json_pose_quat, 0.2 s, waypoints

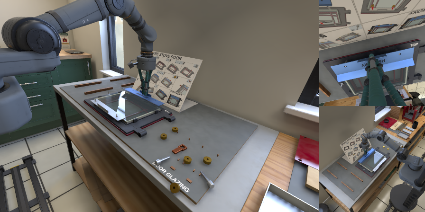R 678 95 72, 0 1 -100, 49 -87 -1, 8. Base. Camera 123 -526 385, 67 61 -43, 69 -72 7
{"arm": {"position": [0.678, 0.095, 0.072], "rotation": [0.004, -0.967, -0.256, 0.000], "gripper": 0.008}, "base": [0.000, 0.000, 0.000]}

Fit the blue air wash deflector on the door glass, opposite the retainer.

{"arm": {"position": [0.678, 0.095, 0.060], "rotation": [-0.001, -0.968, -0.251, 0.001], "gripper": 0.000}, "base": [0.000, -0.001, 0.000]}
